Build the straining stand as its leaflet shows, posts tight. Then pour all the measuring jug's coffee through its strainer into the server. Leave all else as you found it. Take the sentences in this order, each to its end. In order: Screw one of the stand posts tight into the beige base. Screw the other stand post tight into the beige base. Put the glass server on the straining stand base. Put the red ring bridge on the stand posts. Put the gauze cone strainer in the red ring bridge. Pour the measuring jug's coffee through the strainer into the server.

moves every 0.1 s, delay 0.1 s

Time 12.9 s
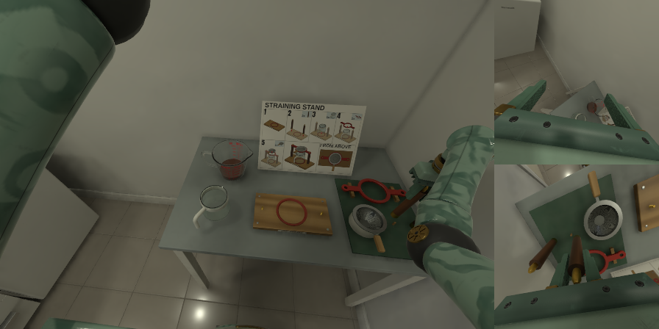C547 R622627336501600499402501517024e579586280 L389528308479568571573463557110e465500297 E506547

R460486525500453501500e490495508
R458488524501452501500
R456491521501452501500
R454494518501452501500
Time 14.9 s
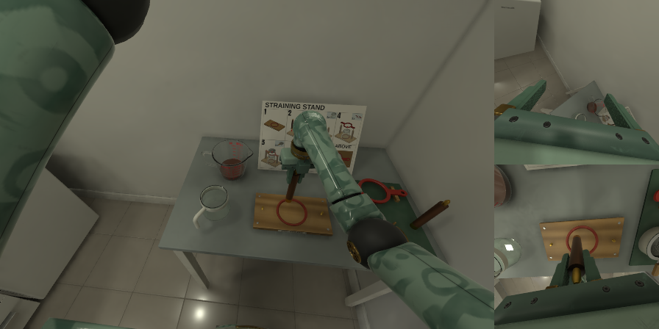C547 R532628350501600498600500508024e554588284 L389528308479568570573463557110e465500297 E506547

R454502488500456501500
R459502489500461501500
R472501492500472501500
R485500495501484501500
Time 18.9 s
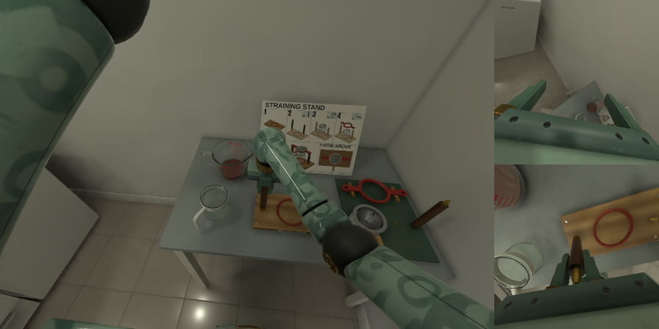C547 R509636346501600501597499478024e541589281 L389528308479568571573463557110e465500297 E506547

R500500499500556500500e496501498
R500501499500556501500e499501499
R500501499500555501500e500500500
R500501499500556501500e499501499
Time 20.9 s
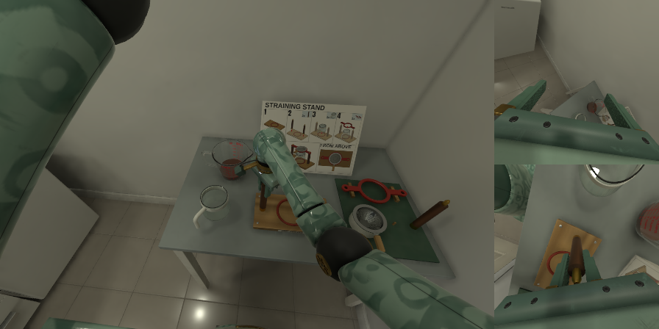C547 R508637346501600501452500588024e538589280 L389528308479568571573463557110e465500297 E506547

R501501499501521500500
hold
R501501499500501499500
hold
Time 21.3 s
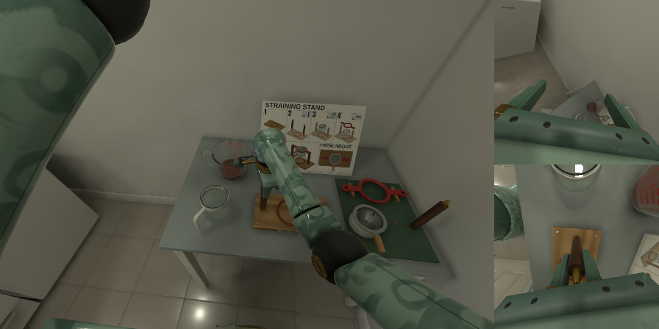C547 R508636346501600501477500597024e536590279 L389528308479568570573463557110e465500297 E506547

hold
R500499500500500500500
hold
hold
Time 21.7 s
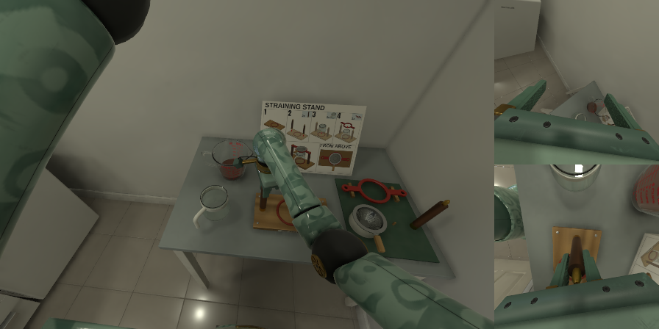C547 R508636346501600501477500597024e536590279 L389528308479568570573463557110e465500297 E506547

hold
R501500499500485500516
R501501499500470500500
R501501500501458500500
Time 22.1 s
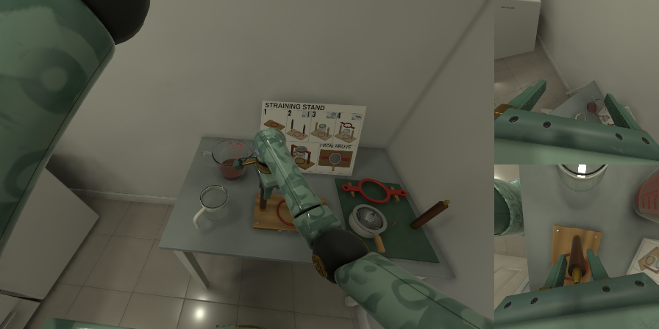C547 R509637345501600501464500593040e536590279 L389528308479568571573463557110e465500297 E506547

R500500500501452500500
R500499500500448500500
R500499500500446500500e514496507
R500499500500447500500
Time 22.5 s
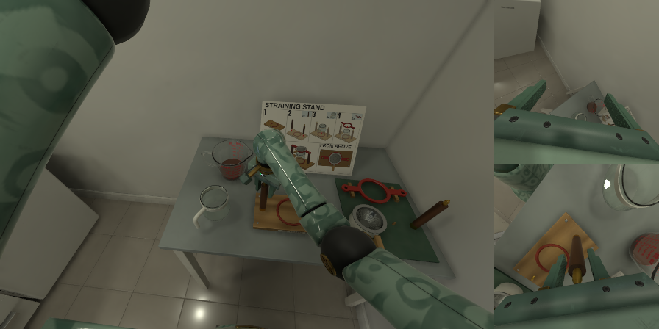C547 R509637346501600501413501549040e540590280 L389528308479568571573463557110e465500297 E506547

R500499500500446500500
R499499500500446500500
R500499500500446500500
R500499500500446500500
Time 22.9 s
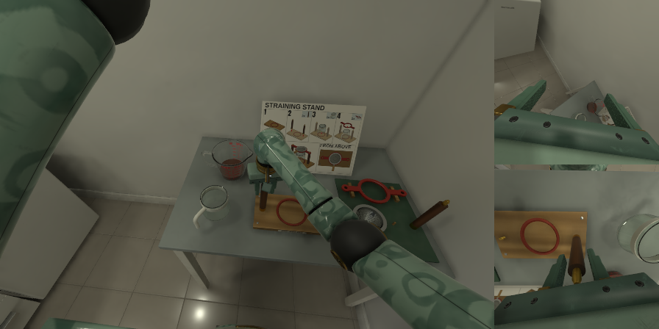C547 R508637346501600501401501484040e545588283 L389528308479568571573463557110e465500297 E506547

R501499500500446500500
R500499500500447500500
R500499500500447500500
R500500499500447500500
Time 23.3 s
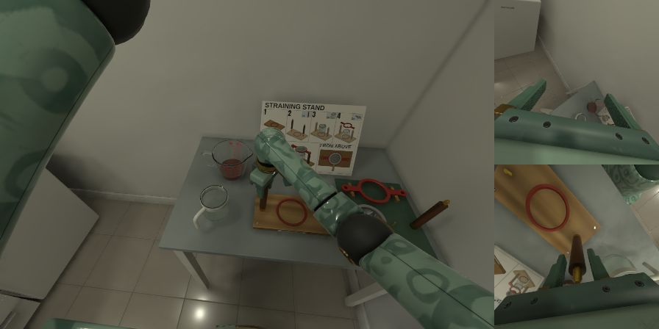C547 R508637346501600501448501415040e548586285 L389528308479568571573463557110e465500297 E506547

R500499500500446500500
R500499500500446500500
R500499500500447500500
R500499499501446500500
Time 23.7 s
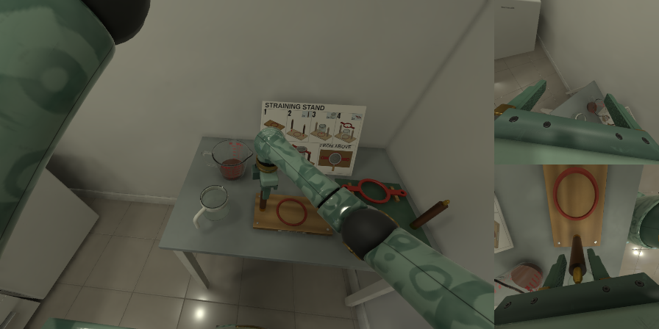C547 R509637346501600500522500403040e550585286 L389528308479568571573463557110e465500297 E506547

R500499500501447500500
R500500500500447500500
R500500500500447500500
R500499500500447500500
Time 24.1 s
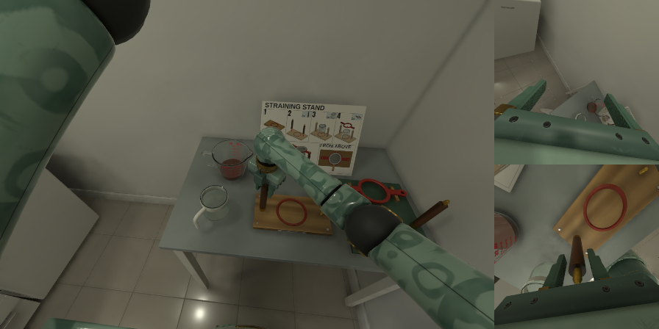C547 R509637346501600500578499438040e551583288 L389528308479568571573463557110e465500297 E506547

R500499500501446500500
R500499499501446500500
R500499499500447500500
R500499500500453500500
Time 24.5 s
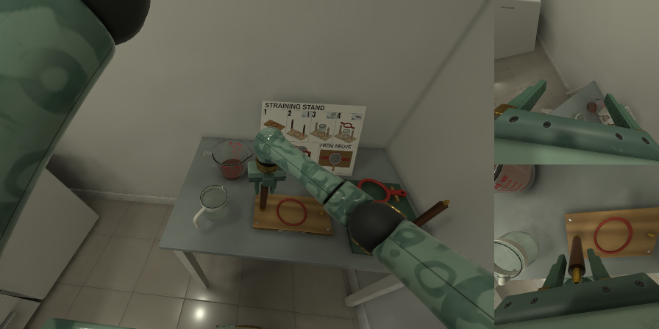C547 R509637345502600500598498518040e553582288 L389528308479568571573463557110e465500297 E506547

R500500500500465500460
R500500500500493500500
R500499500500520500500
R500499500500541500500
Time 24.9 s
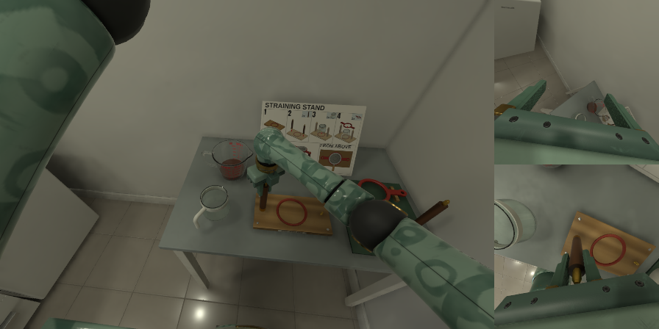C547 R509637345502600500586499552024e553581289 L389528308479568571573463557110e465500297 E506547

R500499500500551500500
R500500499500554500500
R500500499500554500500
R500500499500555500500
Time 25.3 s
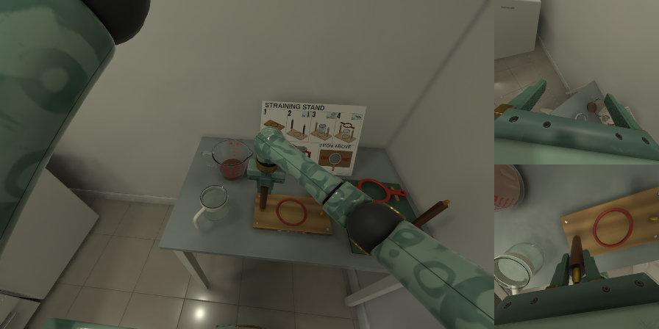C547 R509637346502600500598498478024e552582288 L389528308479568571573463557110e465500297 E506547

R500500499500555501500
R499500500500555501500
R499500500500556501500
R499500500500555501500
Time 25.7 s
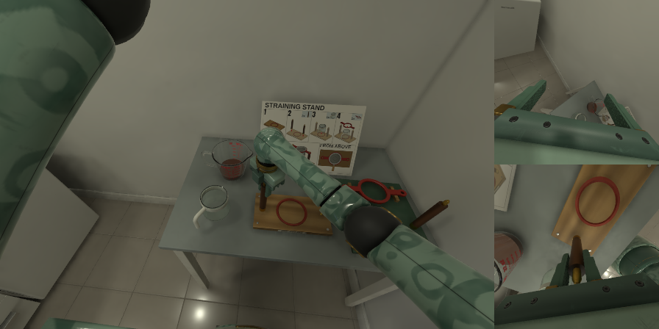C547 R509637346502600500553499415024e551584287 L389528308479568571573463557110e465500297 E506547

R499500500500555501500
R499500500500555501500
R499501500500555501500
R499501500500555501500
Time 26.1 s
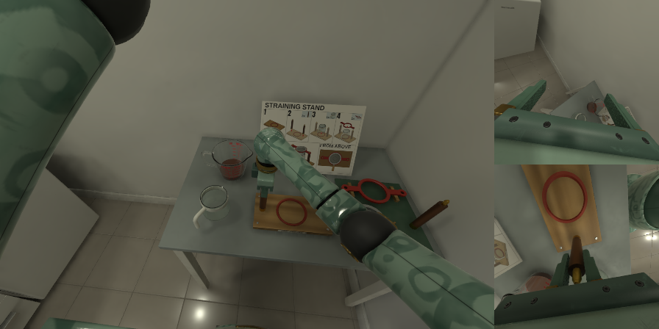C547 R509637345502600500477501403024e549585286 L389528308479568571573463557110e465500297 E506547

R499501501500555501500
R499501501501555501500e497504497
R499501501501556501500
R500501501501555501500
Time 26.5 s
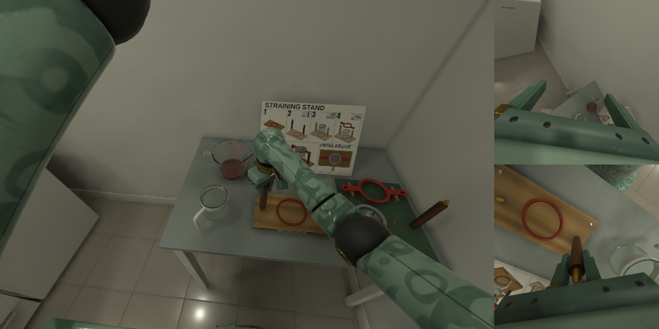C547 R509637346502600500420501440024e547587285 L389528308479568571573463557110e465500298 E506547

R500502501501555501500
R500502501501555500500
R500502501500556500500
R501502501500555501500
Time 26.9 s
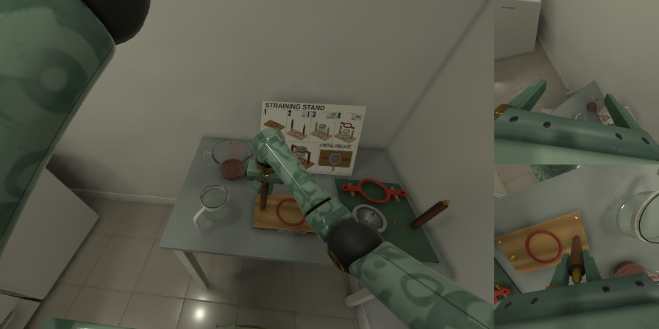C547 R508637346502600501403501524024e543588283 L389528308479568571573463557110e465500298 E506547

R501502501500554500500
R501503500500555500500
R501503500500555500500e491503495
R501503500500548500500
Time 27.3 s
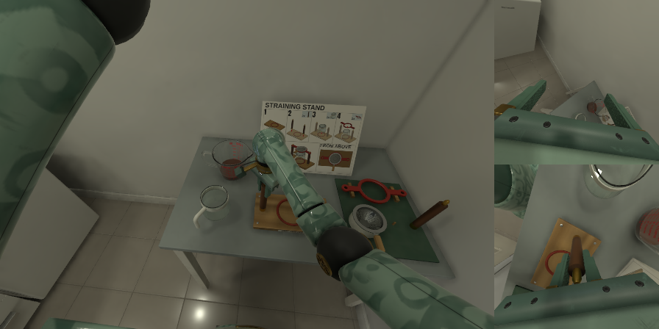C547 R508637346502600501449500586024e538589280 L389528308479568571573463557110e465500298 E506547

R502503500500537500500
R502503499500523500500
hold
hold
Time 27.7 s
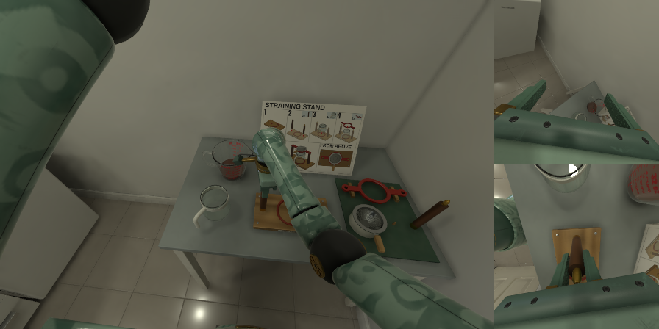C547 R508636346502600501491499600024e535590279 L389528308479568571573463557110e465500297 E506547

hold
R500500500500500500500
hold
hold
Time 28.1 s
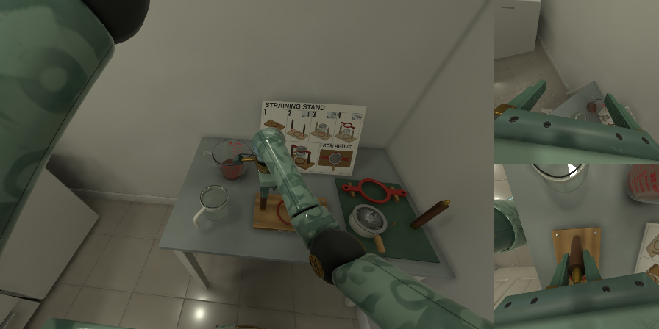C547 R508636346502600501492500600024e535589279 L389528308479568571573463557110e465500297 E506547

hold
R501501499500485500516
R502502499500470500500
R502502500500456500500
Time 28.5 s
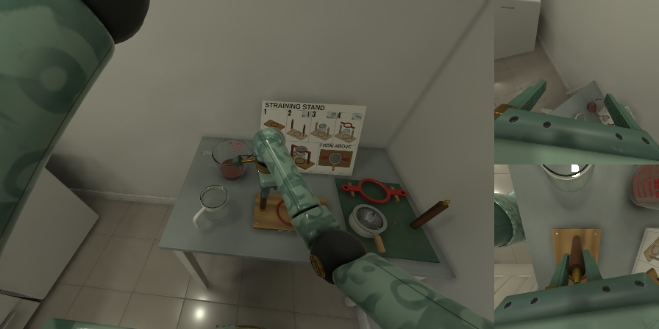C547 R508637345502600501479500598039e535590279 L389528308479568571573463557110e465500297 E506547

R501500500500450500500
R500499500500446500500e515498506
R500499500500445500500
R500499500500446500500
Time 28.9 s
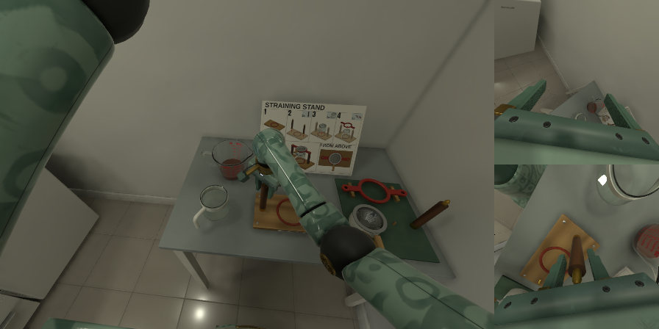C547 R509637345502600501420501559040e540589280 L389528308479568571573463557110e465500297 E506547

R500499500500445500500
R500499500500445500500
R500499500499445500500
R500499500499445500500
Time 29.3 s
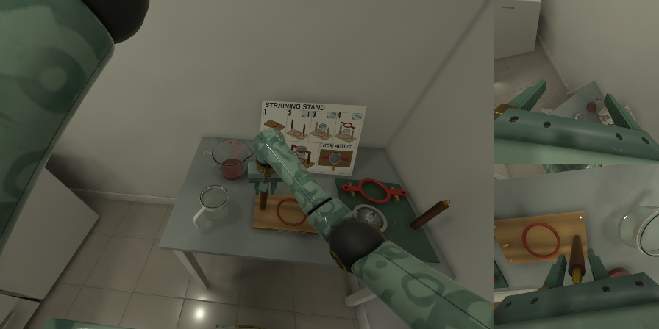C547 R509637346502600501401502485040e544588282 L389528308479568571573463557110e465500297 E506547

R500499500500445500500
R500499500500446500500
R499499500500446500500
R500499500500445500500
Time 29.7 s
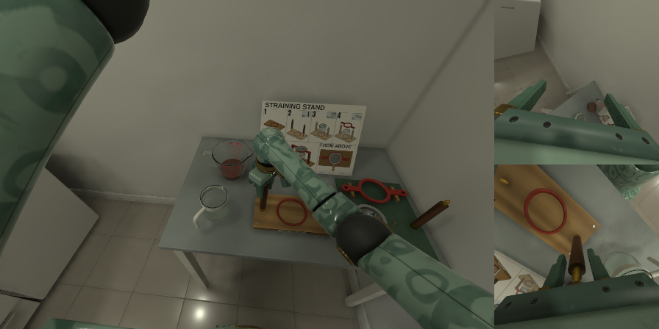C547 R508637346502600501441502419040e547586284 L388528308479568571573463557110e465500297 E506547

R501499500500445500500
R500499499500445500500
R500499499500446500500
R500499500500445500500
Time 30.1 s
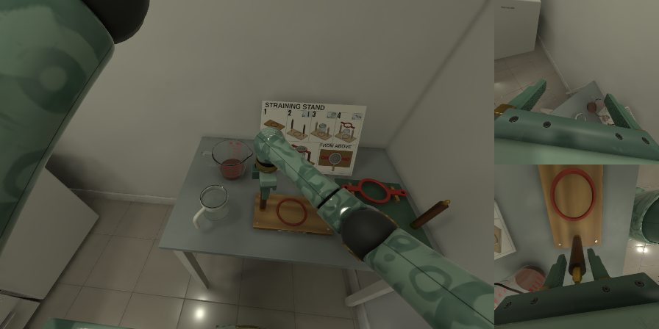C547 R509637345501600501506500400040e550585286 L389528308479568571573463557110e465500297 E506547

R500499500500445500500
R500499500500445500500
R500499500500445500500
R500499500500446500500
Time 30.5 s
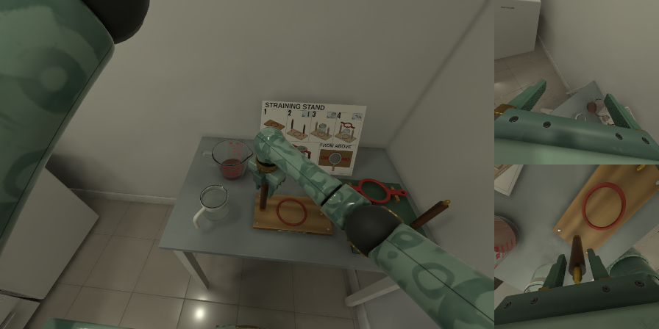C547 R509637345502600500581499442040e552583287 L389528308479568571573463557110e465500297 E506547

R500500500500445500500
R500500500500446500500
R500499499501446500500
R500499499501453500500
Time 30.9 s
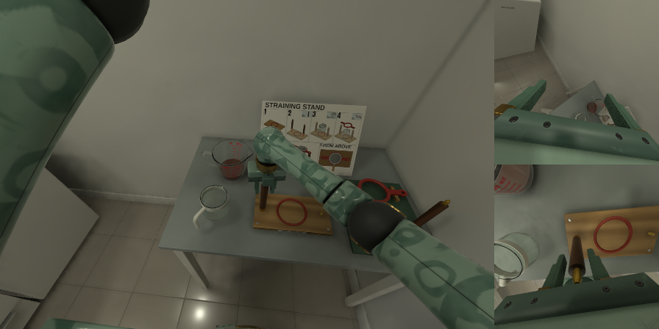C547 R509637346502600500599498516040e553582288 L389528308479568571573463557110e465500297 E506547

R500499500500464500460
R500499500500492500500
R500499500500520500500
R500500500500541500500
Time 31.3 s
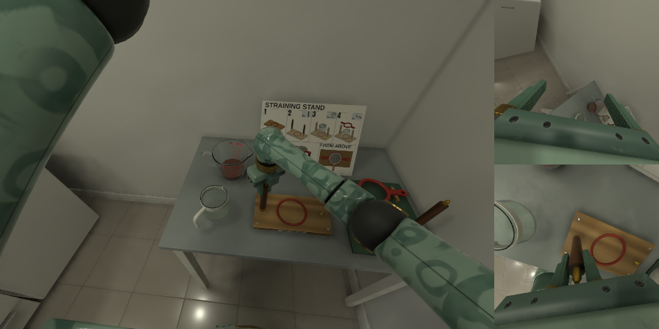C547 R509637345502600501589498546024e554581289 L389528308479568571573463557110e465500297 E506547

R500500500500551500500
R500500500500554500500
R500500500500555500500
R500500500500556501500
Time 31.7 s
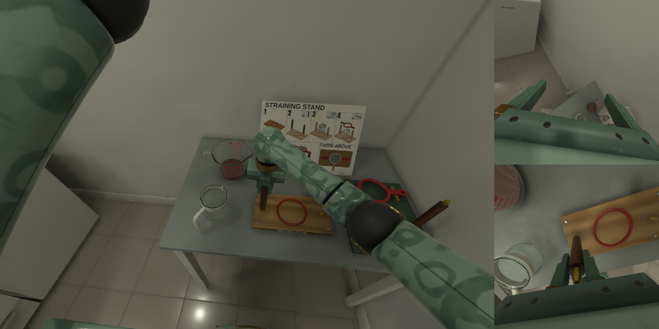C547 R509637345502600500597498477024e553582288 L389528308479568571573463557110e465500297 E506547

R500500500500555501500
R499500500500555501500
R499500500500556501500
R499500500500555501500
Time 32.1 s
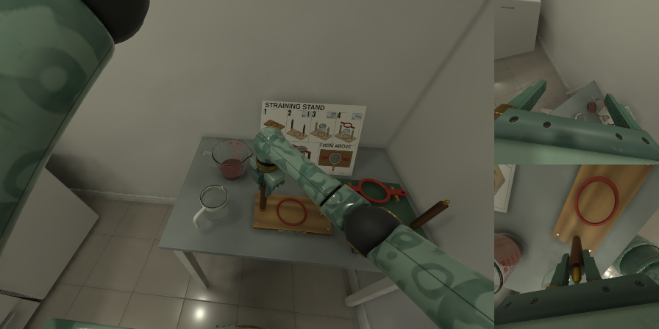C547 R509637345502600500552499415024e551583287 L389528308479568571573463557110e465500297 E506547

R499501500500555501500
R499501500500555501500
R499501500501556501500
R499501500501555501500
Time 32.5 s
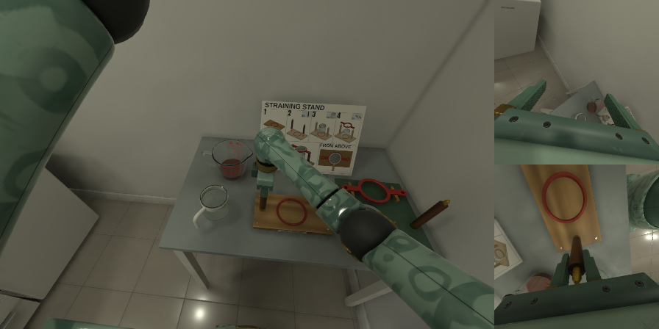C547 R509637345502600500476500403024e549585286 L389528308479568571573463557110e465500297 E506547

R499501501500554501500e497503497
R499501501501555500500
R500501501501556500500
R500502501501556500500
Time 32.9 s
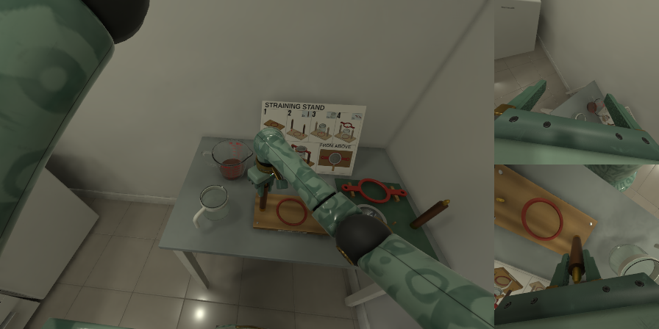C547 R509636345502600500414502449024e547586285 L388528308479568571573463557110e465500298 E506547

R500502501501555500500
R500502501501555500500
R500502501501555500500
R501502501501555500500
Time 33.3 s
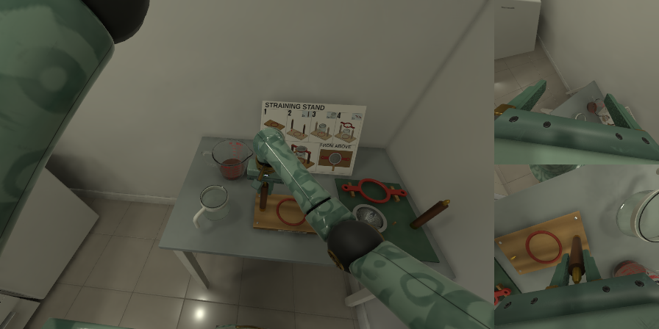C547 R508636345502600500403501524024e543588283 L389528308479568571573463557110e465500297 E506547

R501503500501556500500e492503495
R501503500501556500500
R501503500500554500500
R501503500500547500500
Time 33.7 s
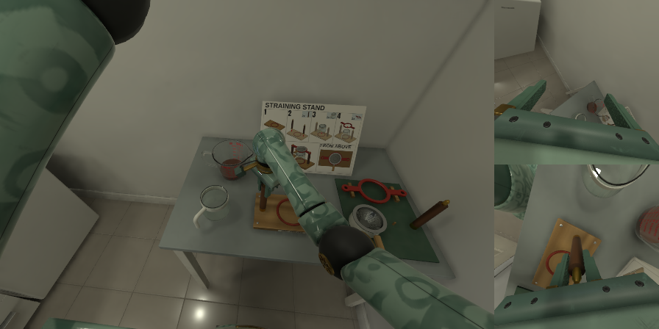C547 R508637346502600501450500586024e539589281 L389528308479568571573463557110e465500297 E506547

R501503499500538500500
R502503499500522500500
R502503499500508500500
hold
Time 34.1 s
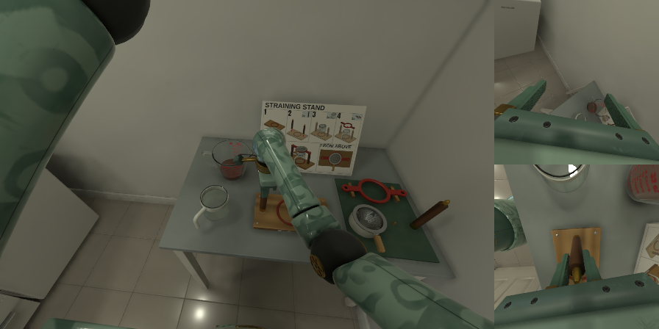C547 R508636346502600501491499600024e535590279 L389528308479568571573463557110e465500297 E506547

hold
R500500500500500500500
hold
hold
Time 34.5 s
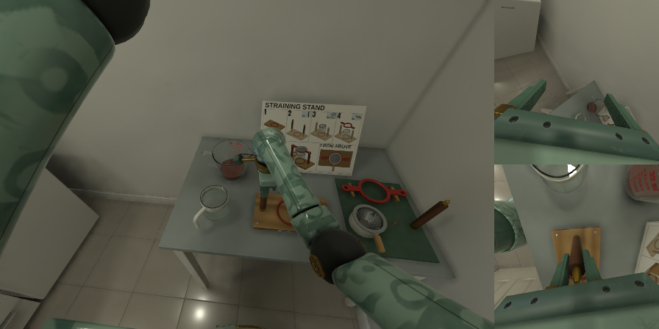C547 R508636346502600501493500600024e535589279 L389528308479568571573463557110e465500297 E506547

hold
R501501499500485500516
R502502499500470500500
R502503499500457500500
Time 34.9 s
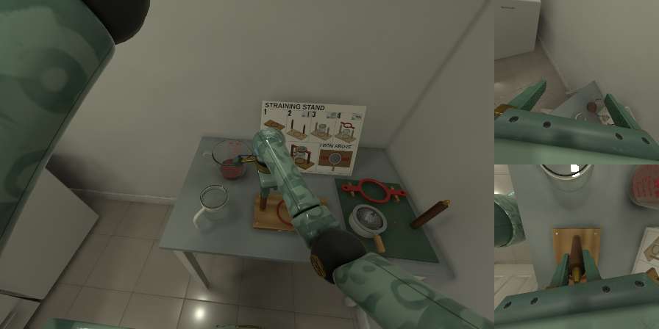C547 R508636346502600501486499599024e535590279 L389528308479568571573463557110e465500297 E506547

R500500500500449500500
R500499500500446500500e514497507
R500499500500445500500
R501499500500445500500
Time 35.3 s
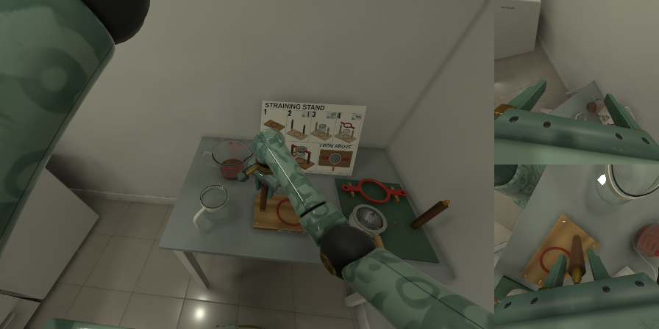C547 R509637345502600501420501560040e540589280 L389528308479568571573463557110e465500297 E506547

R500499500500445500500
R499499500500446500500
R500499500500446500500
R500499500500445500500
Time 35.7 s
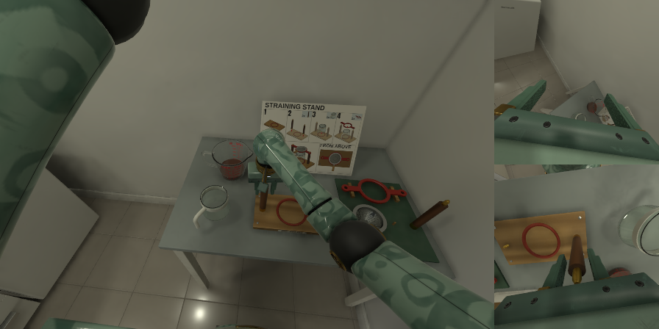C547 R509637346502600501401502486040e544588282 L389528308479568571573463557110e465500297 E506547

R500499500500445500500
R500499500500445500500
R500499500500444499500
R500499500500445499500
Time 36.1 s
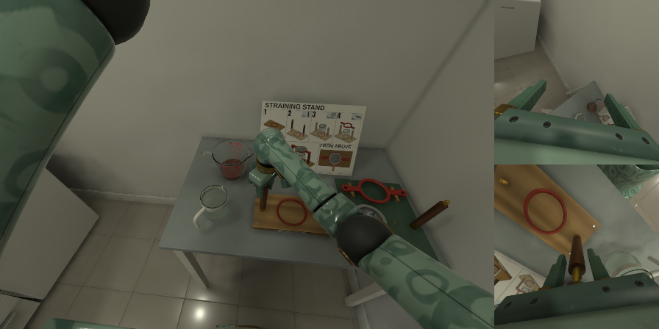C547 R509637346501600501441502420040e548587284 L389528308479568571573463557110e465500297 E506547

R499499500500445500500
R500499500500445500500
R501499500500446500500
R500499500500446500500
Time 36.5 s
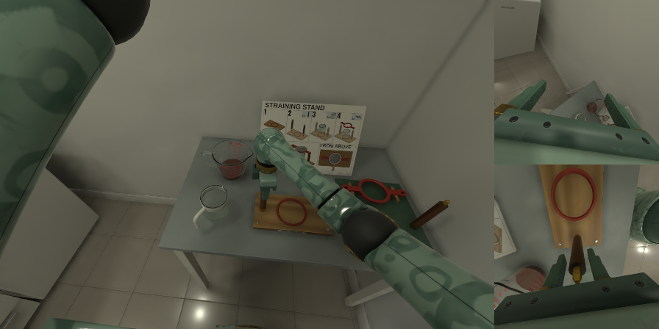C547 R509637346501600501515501401040e550585286 L389528308479568571573463557110e465500297 E506547

R500499500500445499500
R500499499500445499500
R500499499500445500500
R500499500500445500500
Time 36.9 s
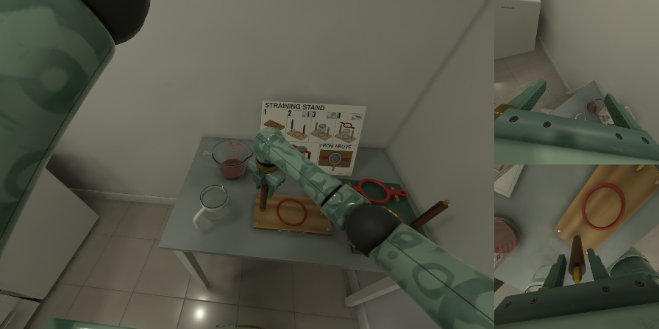C547 R509637345502600501581499441040e552583287 L389528308479568571573463557110e465500297 E506547

R500499500500446500500
R500500500500445500500
R500500500500446500500
R500499500500453500500
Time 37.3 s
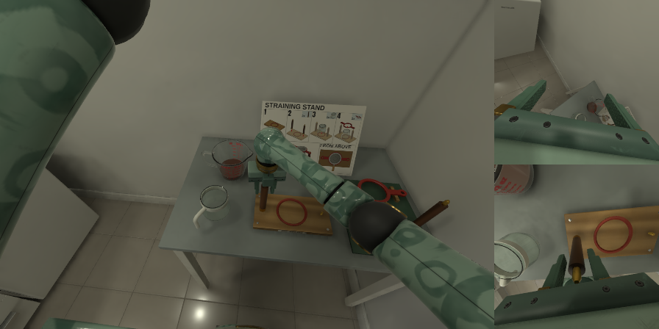C547 R509637346502600500599498516040e553582288 L389528308479568571573463557110e465500297 E506547

R500499499500464500460
R500499500501492500500
R500500500501521500500
R500500500500542500500
